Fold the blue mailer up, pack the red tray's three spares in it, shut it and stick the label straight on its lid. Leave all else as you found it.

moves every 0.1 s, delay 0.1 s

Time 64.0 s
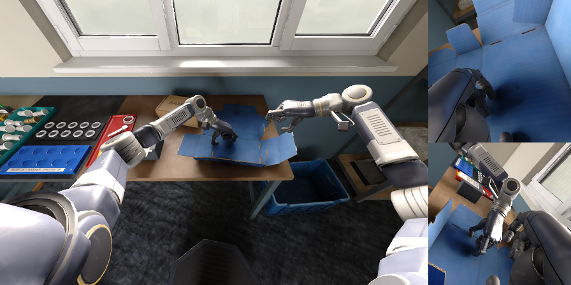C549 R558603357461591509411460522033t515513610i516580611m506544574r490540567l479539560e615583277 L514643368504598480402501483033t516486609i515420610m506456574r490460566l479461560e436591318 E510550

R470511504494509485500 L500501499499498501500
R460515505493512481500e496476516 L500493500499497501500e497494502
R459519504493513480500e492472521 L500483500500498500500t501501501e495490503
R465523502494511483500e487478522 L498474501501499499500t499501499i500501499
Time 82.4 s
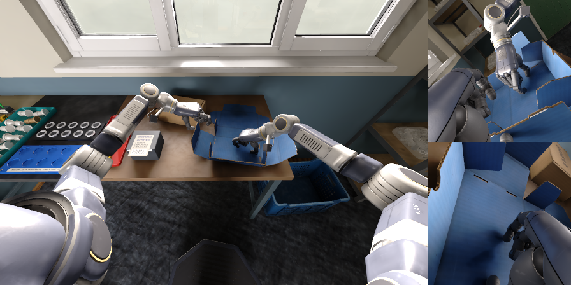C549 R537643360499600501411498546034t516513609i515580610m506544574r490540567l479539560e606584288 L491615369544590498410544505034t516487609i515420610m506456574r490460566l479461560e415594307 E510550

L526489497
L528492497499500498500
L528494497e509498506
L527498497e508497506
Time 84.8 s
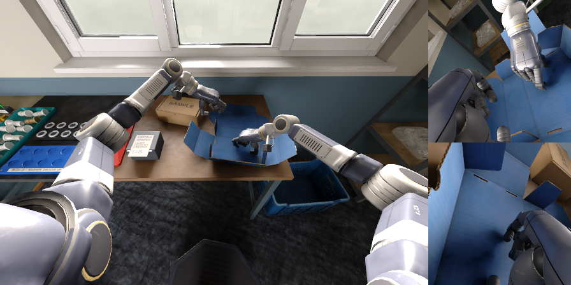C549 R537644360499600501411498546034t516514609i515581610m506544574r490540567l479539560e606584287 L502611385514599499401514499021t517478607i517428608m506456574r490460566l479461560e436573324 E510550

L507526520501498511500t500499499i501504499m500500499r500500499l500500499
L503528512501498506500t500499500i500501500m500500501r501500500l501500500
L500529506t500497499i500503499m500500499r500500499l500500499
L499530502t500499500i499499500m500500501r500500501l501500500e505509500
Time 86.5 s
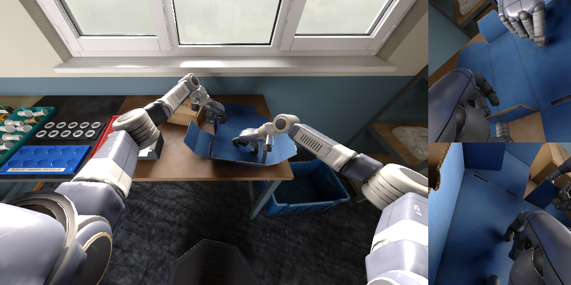C549 R537643360499600501411498546034t516514609i515581610m506544574r490540567l479539560e606584288 L504634393500600500400500496011t517471606i518435607m506456575r490460566l478461560e449576325 E510550

Lt500499500i500505500
Ri497510504 Lt500498500i500505500
Lt500496500i501505500
Lt500496500i501505500
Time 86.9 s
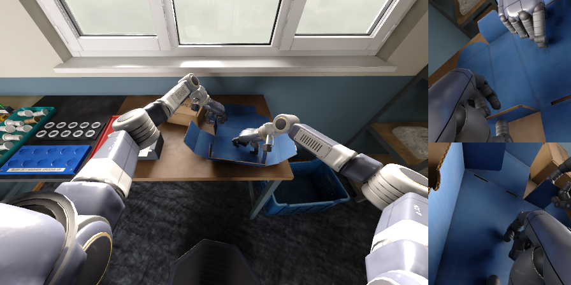C549 R537643360499600501411498546034t516513609i515580610m506544574r490540567l479539560e606584288 L504634393500600500400500496006t517469606i518441608m506456575r490460566l478461560e449576326 E510550

Lt500496500i501505500
Lt500498500i500505500
Lt500502500i500505500
Ri497511504 L500501501t500500499i500501499m500500499l500500499
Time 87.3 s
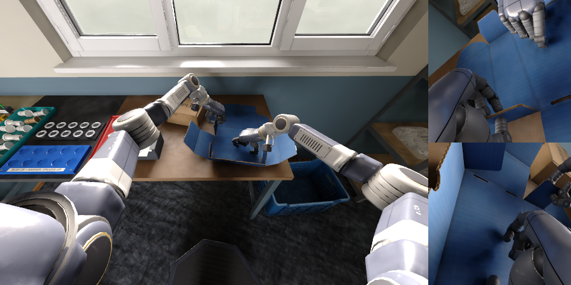C549 R537643360499600501411498546034t516513609i515580610m506544574r490540567l479539560e606584288 L504634393500600500400500496001t517467607i519447608m506456575r490460566l478461560e449576326 E510550

Lt501496498i501502498m500500497r500500498l500500498
Lt501490496i501506496r500500497l501500497
Lt501489495i501508495m500500497r500500497l501499497
Lm500500497r500500497
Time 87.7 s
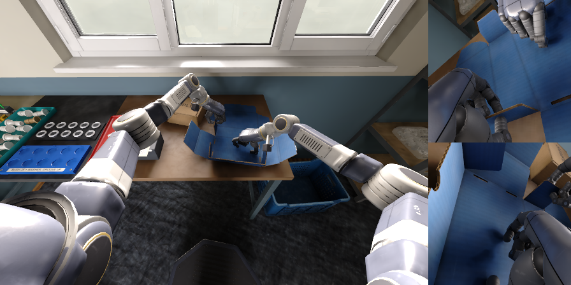C549 R537643360499600501411498546034t516513609i515580610m506544574r490540567l479539560e606584287 L504634393500600500400500496000t518465606i520450606m506456573r490460563l479461557e449576325 E510550

Lt501489495i501507496m500500497r500500497l501499498
Li501507497m500500497r500500497l500500498
Lm500500497r500500497l500500498
Lm500500497l500500498
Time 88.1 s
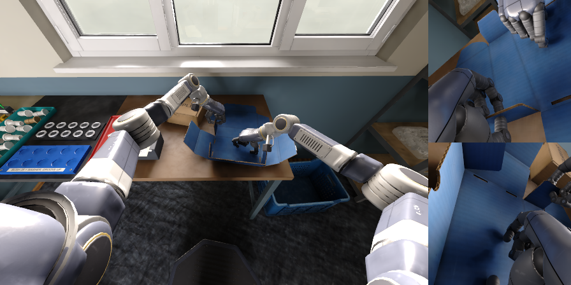C549 R537643360499600501411498546034t516513609i515580610m506544574r490540567l479539560e606584287 L504634393500600500400500496000t518465606i521450606m506454570r490460560l479460555e449576326 E510550

Lm500500497r500499497l500499498
Ri497511503 L500501501
Lm500500497l500499498
L500502501
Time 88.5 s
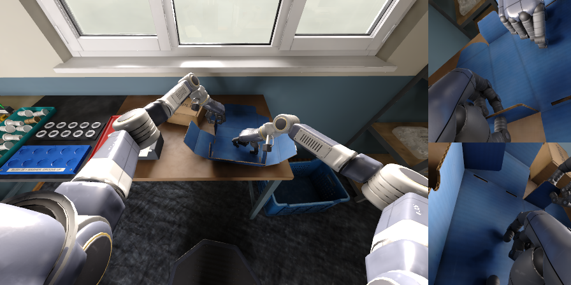C549 R537643360499600501411498546034t516513609i515580610m506544574r490540567l479539560e606584288 L505633393500600500400500496000t517465606i520450607m506454567r490459557l478459552e449576326 E510550

L500502501i501507495m500500497r499499499
hold
hold
Lt502490495m500501498r500498499l500499499
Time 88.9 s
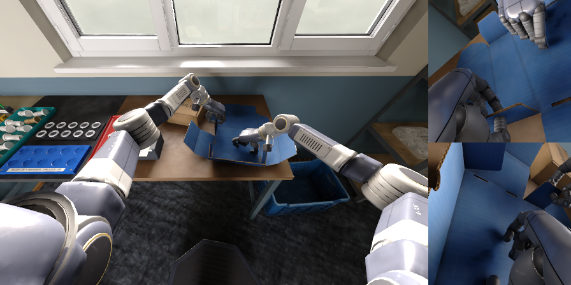C549 R537643360499600501411498546034t516514609i515581610m506544574r490540567l479539560e606584288 L505634393500600500400500496000t517464606i519450607m506454565r490458556l478459551e449576326 E510550

L499501500
L499500499500501500500
L498497495501502500500t502492496i501506496
L498494490502502500500t502493497i501505497
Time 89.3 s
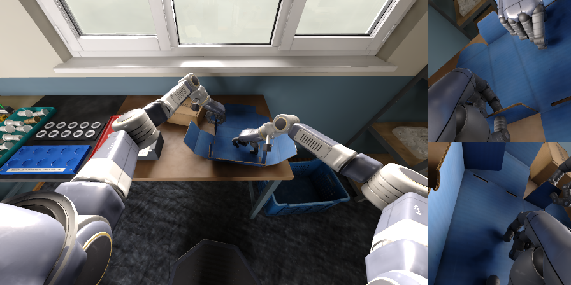C549 R536643359499600501411498546034t516514609i515581610m506544574r490540567l479539560e606584287 L504633392500600501400500498000t517464606i519449607m506455563r490457556l478458551e447577325 E510550

L497494487502502500500t502492496i502506496
L498495486501502500500t502491495i502508495
L498496485501503500500
L498496484502503500500t502490495i499510494
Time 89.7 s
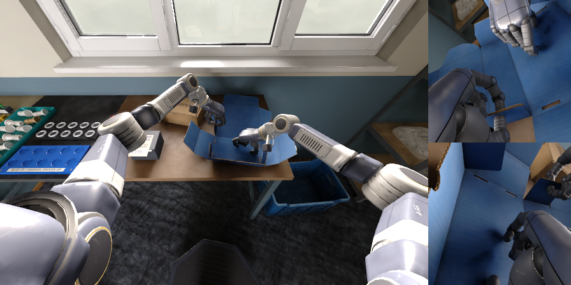C549 R537643359499600501411498546034t516513609i515580610m506544574r490540567l479539560e606584287 L504630385500600504400500501000t516463606i519448608m506455563r490457556l478458551e438579323 E510550

L498497484502503500500
L497499484502503500500
L497501483504503500500
L497503483507503500500e477505490
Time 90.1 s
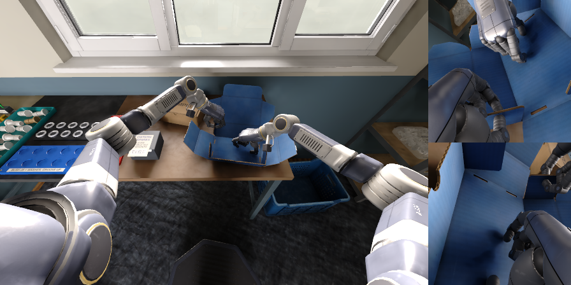C549 R537643359499600501411498546034t516513609i515580610m506544574r490540567l479539560e606584287 L503630380500600509400500505000t517463606i519448608m506455563r490457556l478458551e430581320 E510550

L497505483509502500500
L497507483511501499500
L497509483511501499500
L497511484512501499500
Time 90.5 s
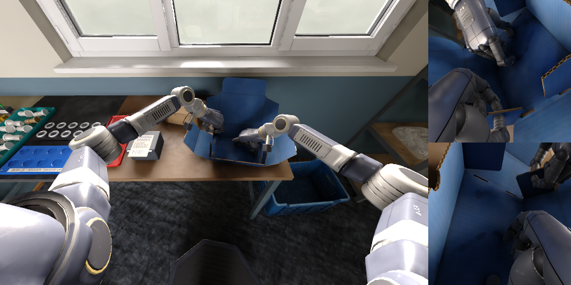C549 R537644360499600501411498546034t516513609i515581610m506544574r490540567l479539560e606584287 L502632374501597525400500507000t517463606i519448608m506455563r490457556l478458551e420585314 E510550

L498511486510500499500
L499509490507500500500
L499506495504500500500
hold
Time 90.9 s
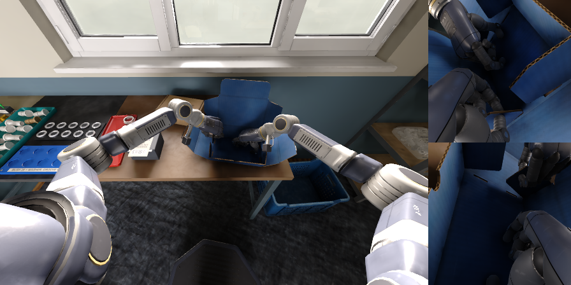C549 R537644360499600501411498546034t516513609i515581610m506544574r490540567l479539560e606584288 L502634371502593537400500507000t517463606i519449608m506454562r490457556l478458551e415589309 E510550

hold
L500503499t503491496i503511492
hold
R501515499t502495510i497521512
R501512499t503489515i498523514
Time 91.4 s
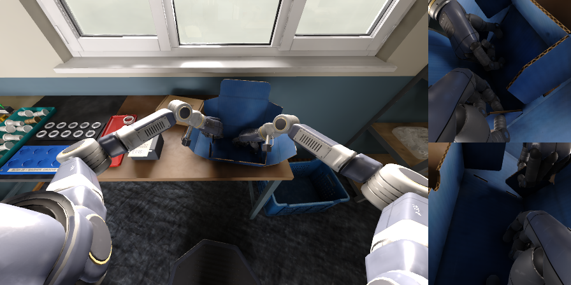C549 R537643360499600501411498546033t516513610i515580612m506544574r490540567l479539560e606584288 L502634371502593538400500507000t517463607i519449608m506455562r490457556l478458551e414589309 E510550

R501508499t498481514i499525511
R502507499t501482509i500525506
R501500499t501483501i501525499
R500486500t504491499i501509498e501487505
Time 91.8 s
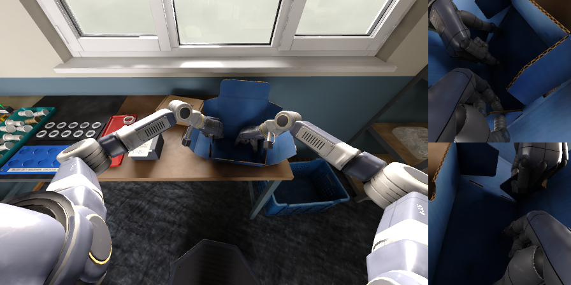C550 R536640359500600500411500546058t516498625i515598626m506544574r490540567l479539560e606582288 L502634370503593537400500507000t517463607i519449608m506454561r490457556l478458551e415589309 E510550

R501467499t502493498e505480503 Le499497501
R502457497t498496500e507477501
R506458495500504500500i499502499
R513463491500509500500
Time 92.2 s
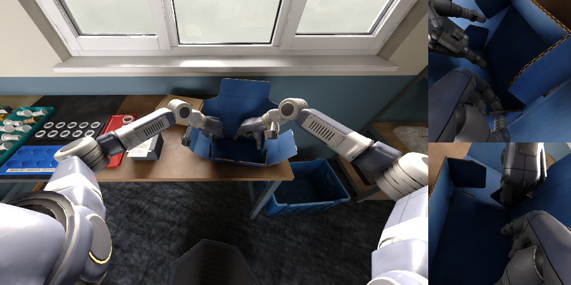C550 R538624358500600500413501549067t516491624i515601625m506544574r490540567l479539560e609573287 L502634370502593537400500507000t517463607i519449608m506454562r490457556l478458551e414588308 E510550

R522469486501514500500
R532476480501519501500t499500500e528481468
R539481476501524501500
R543484474500526501500i500504499
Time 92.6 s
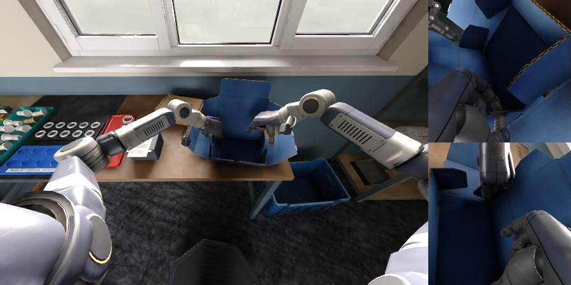C550 R551613350500600501429499571065t515491624i515598626m506544574r490540567l479539560e621564274 L502634370502593537400500507000t517463607i519449608m506454562r490457556l478458551e414588308 E510550

R543486473501527501500
R543487474502528501500e519483452
R541494475504528501500
R537503476507528501500
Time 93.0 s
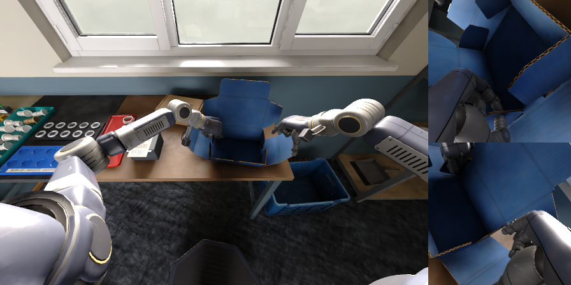C550 R570608340499600506464495593067t515491624i515602625m506544574r490540567l479539560e630559252 L501634370502593537400500507000t517463607i519449608m506454562r490457556l478458551e414588308 E510550

R532512478511528501500
R526520480514527501500
R518524484514523501500
R509525490511518501500
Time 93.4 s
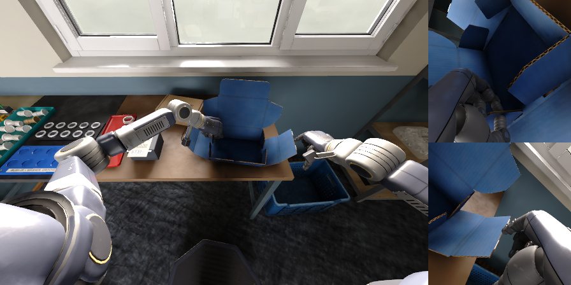C550 R582615332502597524502476597067t515491624i515602625m506544574r490540567l479539560e631573234 L501634370502593537400500507000t517463607i519449608m506454562r490457556l478458551e414588308 E510550

R498524495507511500500
R488520500504505499500
R482512502
R478501503501500499500
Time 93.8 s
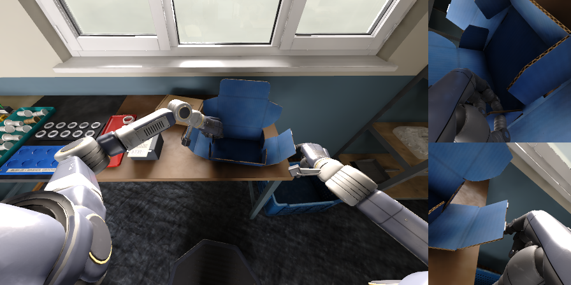C550 R578624332504595531513469594067t515491624i515602625m506544574r490540567l479539560e626589233 L502634370502593537400500507000t517463607i519449608m506454562r490457556l478458551e414588309 E510550

R477492503502500500500e497507522
R477488503502500500500
R476488503502500499500
R474490503503500499500i501500500
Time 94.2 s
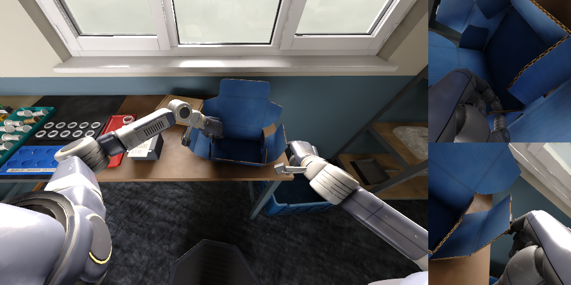C550 R567619334505594534513466593067t515491624i515602625m506544574r490540567l479539560e624592243 L502634370502593537400500507000t517463607i519449608m506454562r490457556l478458551e414588308 E510550

R474491503504499499500
R474493503504500499500i501500500
R473496504505500499500e488510527
R473499504505500499500e487510525 Lt503491496i503511491
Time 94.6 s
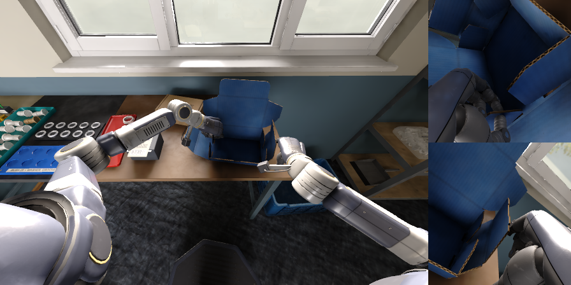C550 R557616335506592539512460591065t515491624i515600626m506544574r490540567l479539560e619597254 L502634370502593537400500507000t517463607i519449608m506454562r490457556l478458551e414588308 E510550

R475505503506500499500i500503499e486512519
R478512503507500499500i500504499
R484515502507500499500
R491514501505499499500i500504499
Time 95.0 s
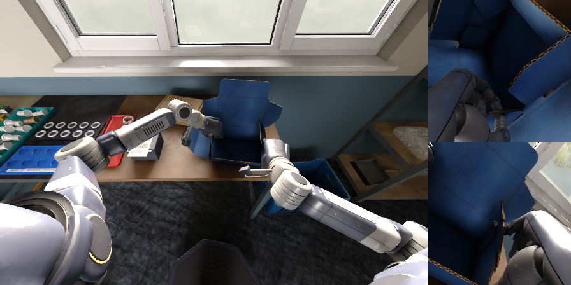C550 R548621337507587549512451586067t515491624i515603624m506544574r490540567l479539560e614603259 L502634370502593537400500507000t517463607i519449607m506454561r490457556l478458551e414588308 E510550

R497510500503499499500
R500505499
Ri501499500
Ri501498501
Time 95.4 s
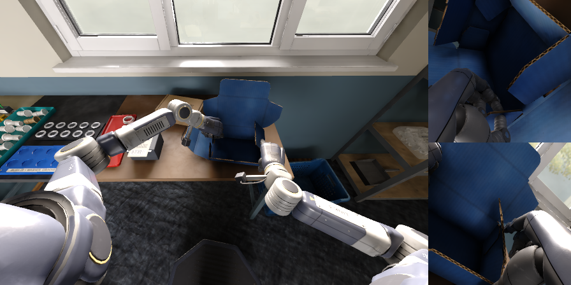C550 R548623337507586551511449585068t515491624i514605624m506544574r490540567l479539560e613604258 L502634370502593537400500507000t517463607i519449607m506454561r490457556l478458551e414588309 E510550

R499501500i501497501
Ri501497501
Rt500508500i501492501
R500501500t500512500i500484501
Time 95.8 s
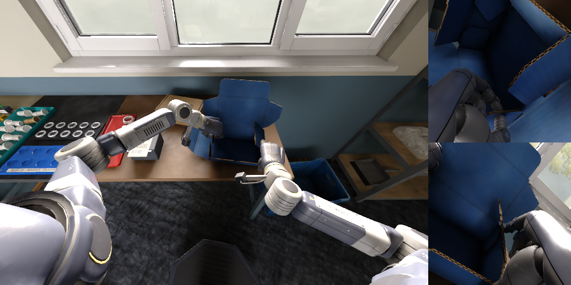C550 R548623337507586551511449585066t515493624i514604624m506544574r490540567l479539560e613604258 L502634370502593537400500507000t517463607i519449607m506454561r490457556l478458551e414588309 E510550

R501500501t500512498i500483497
R502500502t500509494i501484492 L499503498
R502500502499499500500t500511487i502485484
R502500502t501511492i501491496r500500499 L499504497
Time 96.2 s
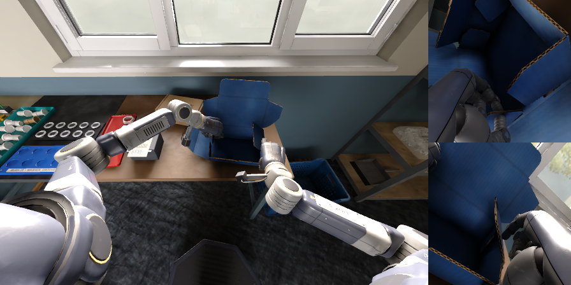C550 R549623338507586550511449585042t515508619i514585616m506544574r490540567l479539560e614603258 L501634370502593537400500507000t517463607i519449607m506454561r490457556l478458551e414588308 E510550

R502500502t501509503i501494507m500500498r500500497l500500498 L499505496
R501500503t500508510i501492511m500500497l501500497 L499506496
R501501503t500508508i502489505m500500497r500500497 L499507496
R500503503t500509502i502488498m500500497r500500497l501501497 L499507496
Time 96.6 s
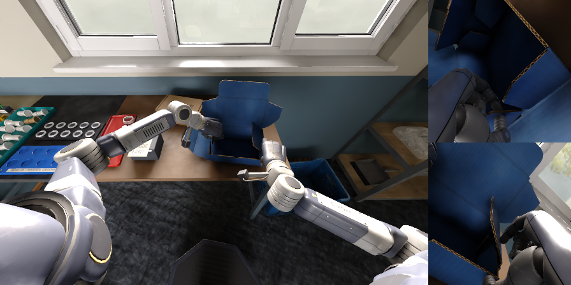C550 R549622339507586551510449585028t516518624i515579623m506544571r490540563l479539557e614603258 L501635369502593538400500507000t517464607i519450607m506454561r490457556l478458551e413589308 E510550

R501505504t501508495i502489493m500500497r500500497 L499507497
R501507504i502490494m500500497r500500497l500500498 L499507497
R501508504m500500497r500500497l500500498
R500509504t500500498i501496499m500500497l500500498
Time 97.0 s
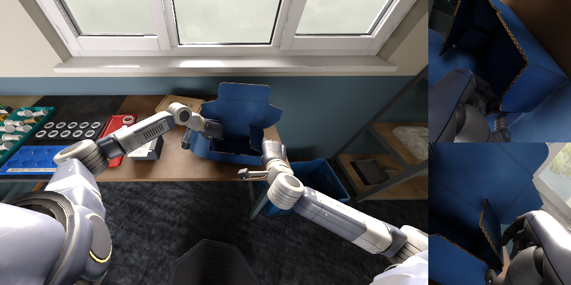C550 R550624341507586551510449585021t516523619i516574617m506544567r490540560l479540554e614603258 L501636368502593538400500507000t517464607i519450607m506454561r490457556l478458551e413589308 E510550

R501510505498500500500t499494501i500502501m500500497r500501498l500501498 L499505499
R502510505t499490501i499506502m500500499l500501499
R503510506499500500500t499493501m500500501r500501501l500500501
R502511506t500497500m500500502
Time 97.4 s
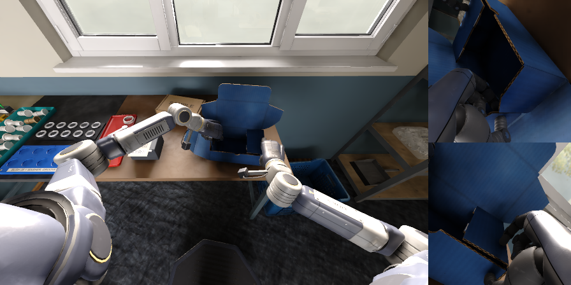C549 R550626343506586551510449585032t515515620i515579618m506544566r490541559l478541553e614603258 L502636368502593538400500507000t517464607i519450607m506454561r490457556l478458551e413590308 E510550

R503512505m500500502r500500502l501499502e500499502 L499504500
R502515504m500500502
R502515503t500499500 L498504500
R502512501i501495500r500500501l500500501
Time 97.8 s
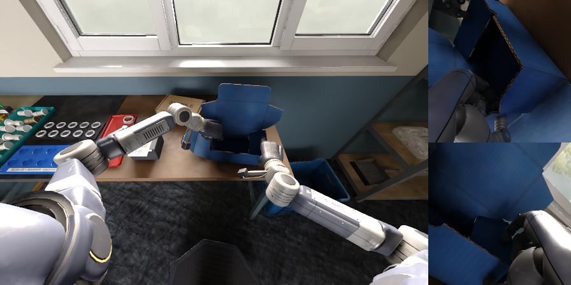C549 R550629344506586551509448585037t515513620i515585618m506544568r490541561l479540555e614603258 L501636369502593538400500507000t517464607i519450607m506454561r490457556l478458551e413590308 E510550

R503512501
Rt500502499i501493500
hold
R502510502496501501500
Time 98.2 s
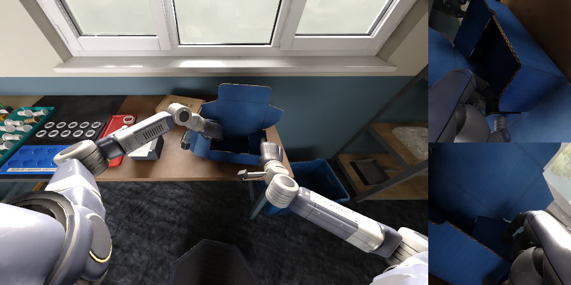C549 R550629344506585552509447584037t516513619i515586617m506544569r490541561l479540555e614604258 L501636369502593538400500507000t517464607i519450607m506454561r490457556l478458551e413590308 E510550

Rt500501499i500493500
hold
Lt502494498i501506496m500500501
Rt500502499i500492499 Lt500499500i500501500
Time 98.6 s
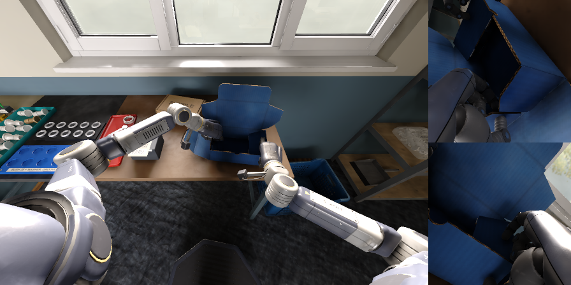C549 R550630344506585552509448585038t515513618i515586616m506544569r490541561l479540555e614604258 L501636369502593538400500507000t517464607i521450607m506454561r490457556l478458551e413590308 E510550

Lt500501500i500499500
Lt500503500i498497501
Rt500502499i500491500 Lt500504500i499495500m500500501
Ri500491500 Lt500506499i498489500m500502503r500501502l500501501
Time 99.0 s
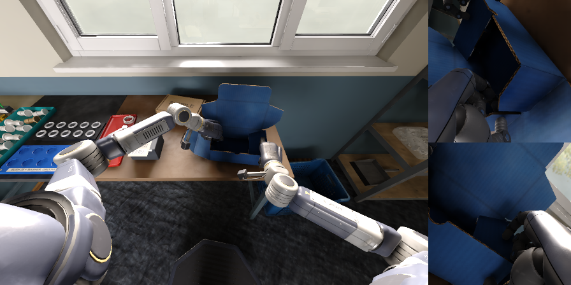C549 R550630344506586551509448585037t515513617i516587615m506544569r490541561l479540555e614604258 L501636368502593537400500507002t517468608i519448607m506454560r490457556l478458551e413590308 E510550

Lt500514499i498483500m500504507r500502504l500501503
Lt500512498m500502510r500504505l501502506
Rt500502499i500491500 Lt500512499m500501514r500502506l501501504
Lt500501500m500500508r500500505
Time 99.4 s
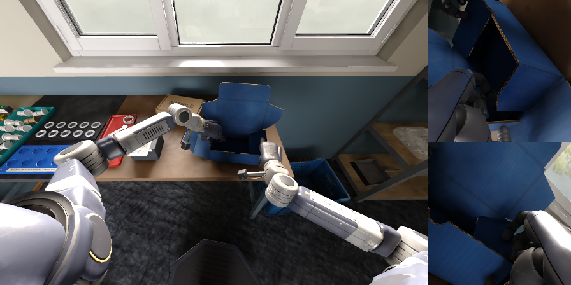C549 R550630344506586551509448585037t515513617i516586615m506544569r490541561l479540555e614604258 L501636368502593537400500507022t517481606i517431607m506457570r490460559l478460555e413590307 E510550

Lt500495500m500500504r500500506l501502503
Ri500491499 Lr500501506
L500500500r500501506
L500497499t500497500r500500505l500500501
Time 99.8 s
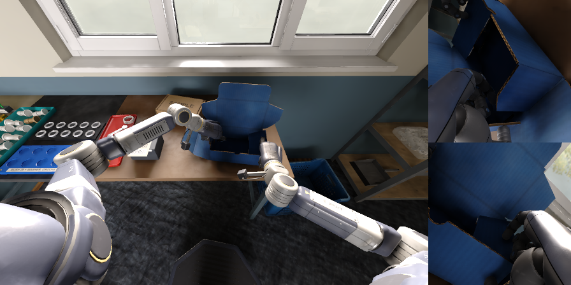C550 R550630344506586551509449585037t515513616i516586614m506544568r490541561l479540555e614604257 L501636368502593537400500507018t517477606i517431607m506457574r490460567l479462558e413590307 E510550

Rt500502499 L501489499r500499504l500499501
L501480498
L500472498499500499500t501498500e497485505
L498467498498500499500t501500500r500500499
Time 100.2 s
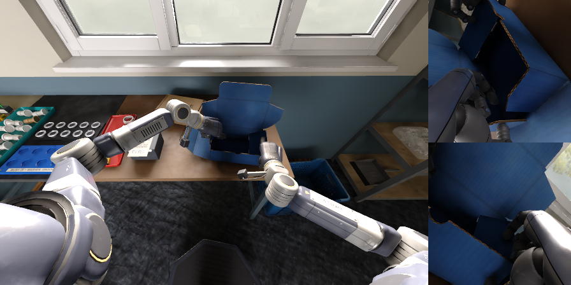C550 R550630344506586551509449585037t515513615i515587614m506544568r490541561l479540555e614604257 L501629367503593536400500507017t517475606i517431607m506457574r490460570l479461559e412586308 E510550

Ri500490499 L495465498497500496500r500500498
L490464497494501493500t500501500
R503507499 L483463498490501489500r500500498
Rt500503499 L477463499487501485500r500500498e490502491
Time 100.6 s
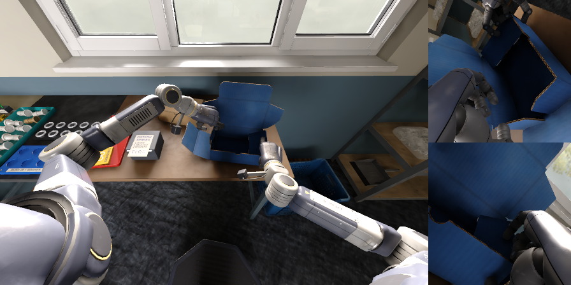C550 R550630344506586551510449585037t515513615i515587613m506544568r490541561l479540555e614604257 L496613366513595528401511507017t517476606i517431607m506457574r490460568l479461559e409583307 E510550

L473463499484501481500e491504491
L471463499483502480500e494504493
L474468499484502482500
L482476499488501487500
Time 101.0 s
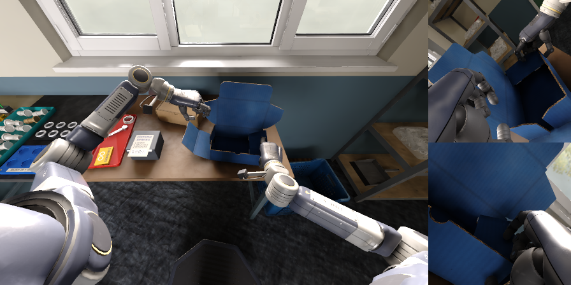C550 R550630344506586551509449585037t515514614i515587613m506544568r490541561l479540555e614604257 L486598365540591506408540503017t517476606i517431607m506457574r490460566l479461559e406585303 E510550

L490486499493500492500
L497494499497500497500
hold
hold
